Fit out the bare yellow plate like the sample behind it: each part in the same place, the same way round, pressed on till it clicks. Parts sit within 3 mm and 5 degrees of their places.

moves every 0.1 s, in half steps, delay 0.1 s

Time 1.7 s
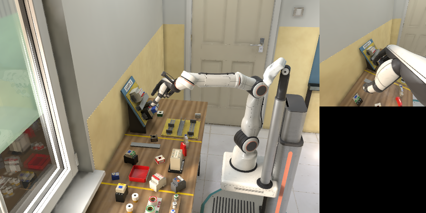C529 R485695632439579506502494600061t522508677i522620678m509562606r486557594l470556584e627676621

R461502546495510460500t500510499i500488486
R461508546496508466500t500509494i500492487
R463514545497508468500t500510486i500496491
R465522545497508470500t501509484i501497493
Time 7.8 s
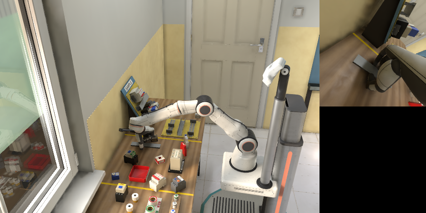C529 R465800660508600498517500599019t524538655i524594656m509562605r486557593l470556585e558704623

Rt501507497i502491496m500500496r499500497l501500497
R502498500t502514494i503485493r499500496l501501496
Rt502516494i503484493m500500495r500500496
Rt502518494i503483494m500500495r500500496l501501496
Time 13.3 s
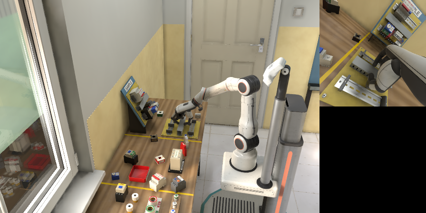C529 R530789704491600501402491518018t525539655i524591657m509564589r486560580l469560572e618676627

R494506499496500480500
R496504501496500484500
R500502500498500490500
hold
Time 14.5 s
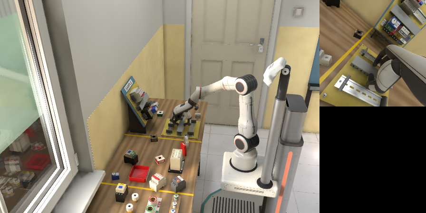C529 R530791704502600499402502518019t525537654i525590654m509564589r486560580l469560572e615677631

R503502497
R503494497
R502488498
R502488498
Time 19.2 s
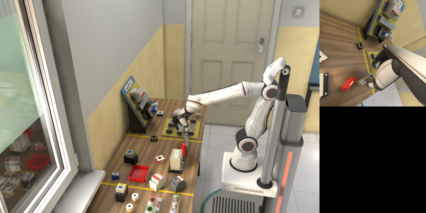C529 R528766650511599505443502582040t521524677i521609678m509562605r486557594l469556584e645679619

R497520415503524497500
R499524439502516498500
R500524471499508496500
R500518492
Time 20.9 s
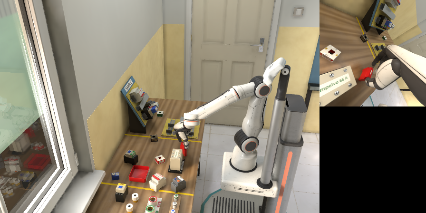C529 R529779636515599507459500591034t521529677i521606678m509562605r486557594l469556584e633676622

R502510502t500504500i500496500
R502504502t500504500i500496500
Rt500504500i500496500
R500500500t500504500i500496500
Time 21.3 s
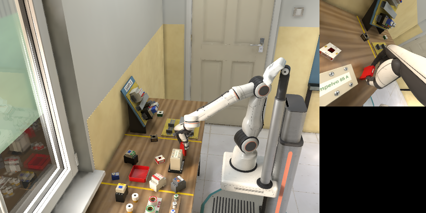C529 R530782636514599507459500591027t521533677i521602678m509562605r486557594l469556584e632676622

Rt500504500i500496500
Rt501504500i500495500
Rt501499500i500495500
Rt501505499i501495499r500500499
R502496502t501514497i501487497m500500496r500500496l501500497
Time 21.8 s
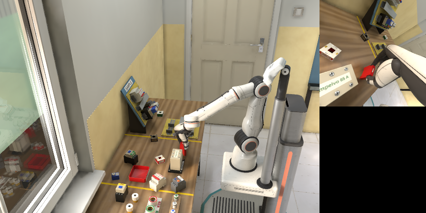C529 R529782636514599507458500591025t521535677i521599678m509562605r486557594l469556584e632676622

R502488502t502524494i503479494l501501496
R502466502505508503500t502524494i503478494m500500495r500500496
R503436505516522509500t502524494i503477494m500500495r500500496l501501496
R507428511526536517500r500500496
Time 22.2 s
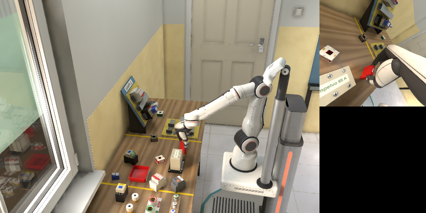C529 R530776637513599509463496593021t521537676i522597678m509562600r486557589l470557580e633677622

R512442516529544530500m500500496r500501496l501501497
R515458523521546540500m500500496r500501496l500501497
R517468531511548549500
R519476541499548551500m500500496r499501496l500501497
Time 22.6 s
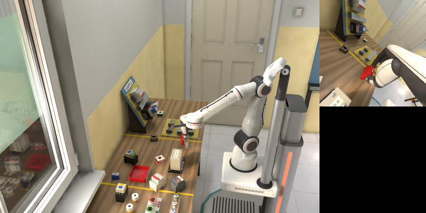C529 R531764641493597525499475597021t521537677i522597678m509562595r486558584l470558576e634677624

R521480547486548548500m500500496l500501497
R524484554477552544500
R524486560474554539500m500501497r500502498
R521488567474556530500
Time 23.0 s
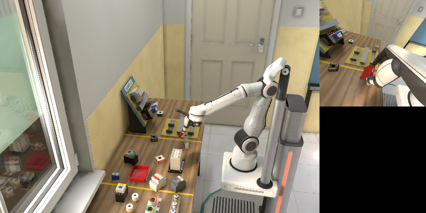C529 R535760652467592521541494591021t521537677i522597678m509562590r486559581l469559573e643678625

R523488575472560523500
R524492581471562517500
R525496583472562512500
R523500583469560509500
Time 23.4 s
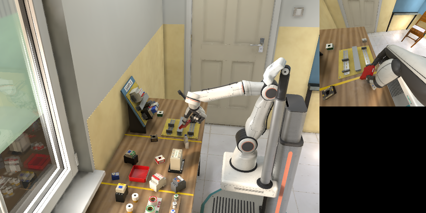C529 R539758668460590517576522561022t521537677i522597678m509563589r486560580l469559573e644678618

R520502580466552505500
R519504576463544498500
R518506572455540490500
R513508567453536484500
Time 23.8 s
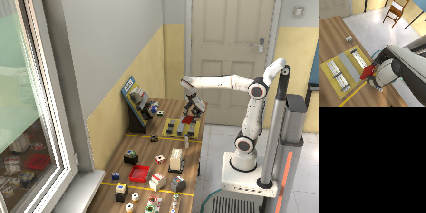C529 R544759684463593506592535519022t521537677i522598678m509563589r486560580l469559573e629676617

R506512556461530474500
R505516548468526466500
R502528538481524463500
R501540531493520461500
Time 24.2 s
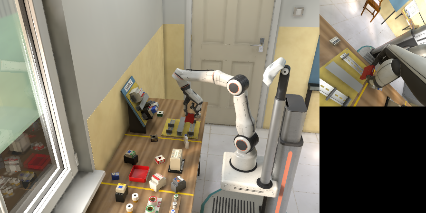C529 R547762695481597485598517488022t521537677i522598678m509563589r486560580l469559573e606679635

R500538516500512471500
R499530506503506487500
R502514498
R501504496502498500500
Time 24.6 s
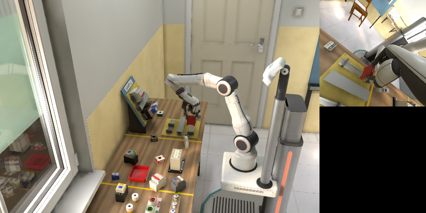C529 R547770699497599484598500479022t521537677i522598678m509563589r486560580l469559573e593685645

hold
R502498500
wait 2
R503502497500502500500
R503506497
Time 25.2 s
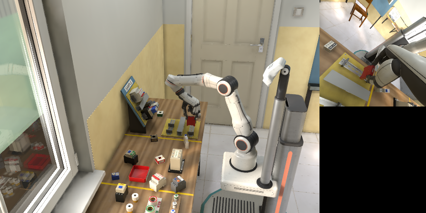C529 R547770699497599485598500480022t521537677i522598678m509563589r486560580l469559573e593685645

R502510500
R500516500
R502520500
R505520497500502498500t501524494m500501500r499501499
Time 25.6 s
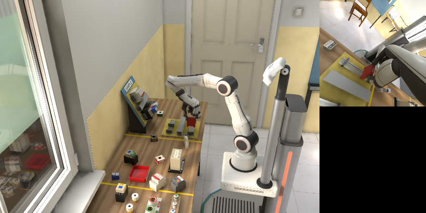C529 R547772699497599485598500479022t521537677i522598678m509563589r486560580l469559573e593685645

R507518494
R505518497502502498500
R503516497
R502514498
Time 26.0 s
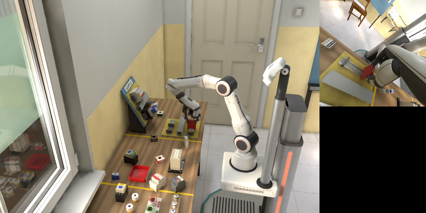C529 R548777698498599485597498478022t521538677i522598678m509564589r485561580l469559573e592686646

R502514498
R502518500
R502522498
R502530498
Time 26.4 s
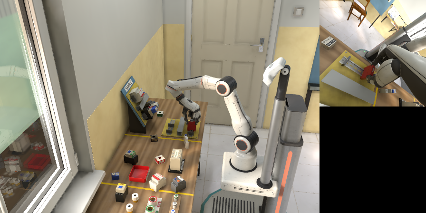C529 R548780698498599485597498477022t520538676i521598678m509564589r485561580l469559573e592686646

R501530496498500500500
hold
R502518498
R502506498
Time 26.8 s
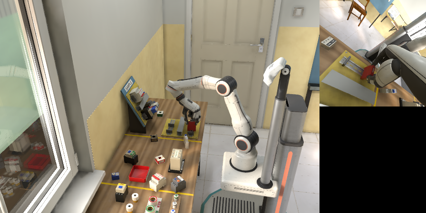C529 R548780698498599486597499477022t519538676i521598678m509564589r485561580l469559573e591686647

R502498498
R502492500
R502492500
R502492500
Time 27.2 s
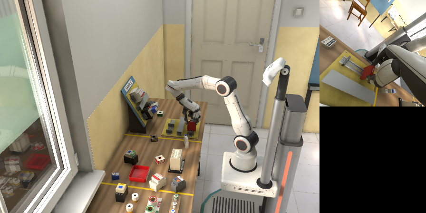C529 R548780698498599485597498477022t520537677i522598678m509564589r485561580l469559573e592686646

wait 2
R502494500t501512497i501488497
R502496500t500499500i500499500
Ri500501500
Rt500499500i500501500
R502500498t500499500i500502500
R502500498t500498500i500502500
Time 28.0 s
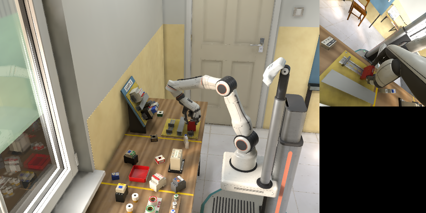C529 R548779698498599485597499477026t520535677i521600678m509564589r485561580l469559573e592686646

R502488500t501490500i500508500m500498506r500499502l501498503
R500474500500496500500t501485500i500513500m500497510r500497509l501496505
R497458497497486503500t501488500i500509500m500497511r500499507l501497508
R492448492494472508500t501495500m500500509r500499504l500499505
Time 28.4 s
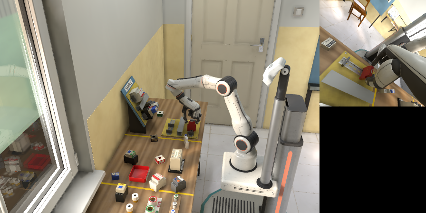C529 R548777698498599485598499478037t521526677i521608678m509562595r486559583l469557575e592685646

R482458484489456515500m500501506r500500503l501500502
R470476476486442518500m500501504r500500503l501500502
R460486470486436522500r500500503l501500502
R453488465487438525500r500500503l501500503
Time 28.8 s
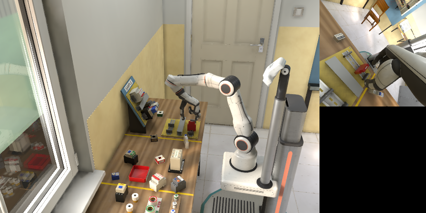C529 R544768694495597475599508510044t522521677i521612678m509562604r486558589l470555581e596683641

R450490460490440527500r500500503
R443492455492440530500l500500502
R438494450495440532500r500499502
R434494445497440531500
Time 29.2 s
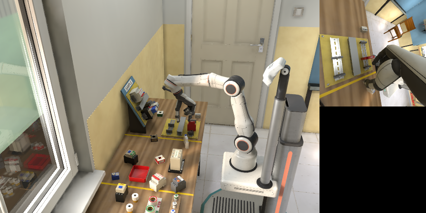C529 R532766685491593463581529552044t522521677i521612678m509562605r486558593l470555584e601680634

R430494442499442533500
R425496441502444534500
R423496439504446534500
R420496436505446534500
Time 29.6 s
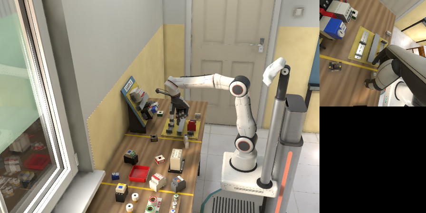C529 R516766673489590457541544580044t522521677i521612678m509562605r486557594l469555584e607678628

R420496434505448534500
R417496432505448534500
R415498431507448533500
R414498429507450533500
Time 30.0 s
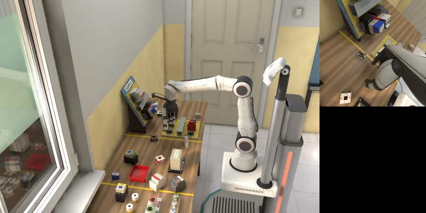C529 R498765658487588455494545589044t522521677i521612678m509562605r486557594l469555584e610677625

R414500429507450533500
R412500429509452533500
R412500429511452532500
R412502428511452532500
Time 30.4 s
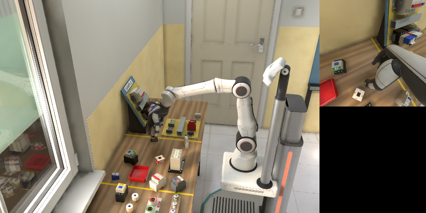C529 R479765643486589456451532581044t522521677i521612678m509562605r486557594l469555584e607677624

R414504429513452530500
R415506431513454530500
R427510440512460526500
R445516455509468521500
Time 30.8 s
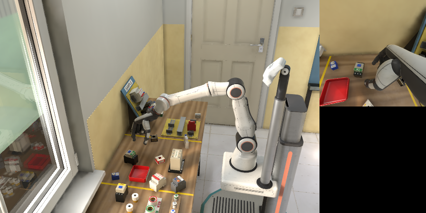C529 R459767627484590460419511558044t522521677i521612678m509562605r486557594l469555584e598679624

R468514474505480515500
R488514490
R500510498
R502506500
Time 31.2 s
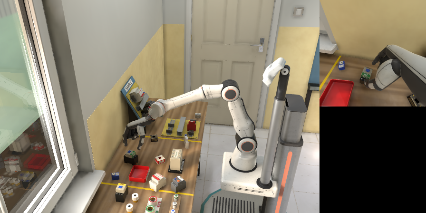C529 R451770621483591463410500543044t522521677i521612678m509562605r486557594l469555584e592681624

hold
hold
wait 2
R502498502
R503498503
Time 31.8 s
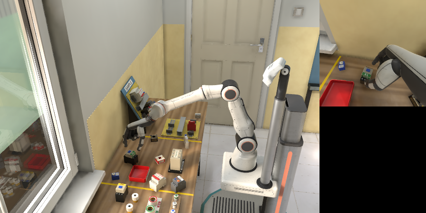C529 R451771621482591462410500544044t522521677i521612678m509562605r486557594l469555584e592681624

hold
hold
hold
R494510501t500506500i500495500
R488522501
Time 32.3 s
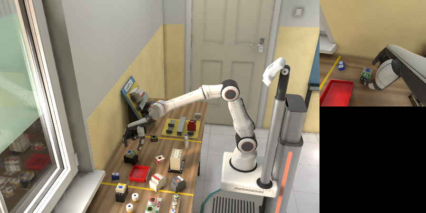C529 R451771621482591462410500544044t522521677i521612678m509562605r486557594l469555584e592681624

R487534495t500506500i500495500
R490536490t500505500i500494500
R493532489t500505500i500494500
R498522490t500505500i500494500
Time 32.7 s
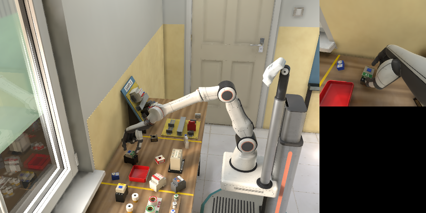C529 R448778620482591462410501544035t522528677i521606678m509562605r486557594l469555584e587683624

R501510496t500505500i500494500m500500501
R500502500t500505500i500494500
Rt500501500i500494500
Rt499500499i499494499
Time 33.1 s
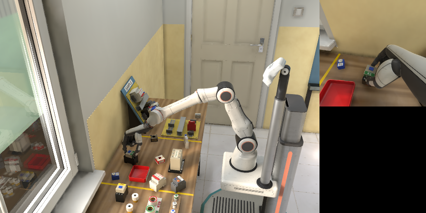C529 R447781619482591462410500544027t522532677i522598678m509562605r486557594l469555584e586684624

Rt499505499i500495499
Rt500515497i502487497m500500496r500500497l501501498
Rt501524494i503479494m500499495r500500496l501501496
R504492499t501525494i503476493r500500496
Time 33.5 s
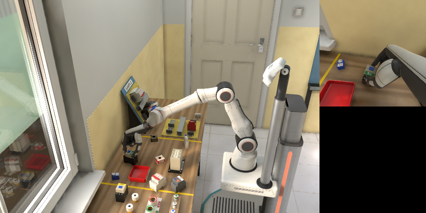C529 R447781619482591462410500544024t522534677i521596678m509562605r486557593l469556584e586684624

R506478501i503475493m500500495r500500496l501501496
R517452511499498504500t501521495i503478494m500500495r500500496l501501497
R532430524497494507500t502523494i504477493r500501496l501501497
R559434542498494511500t502524494i504476493m500500496r500501496l500501497
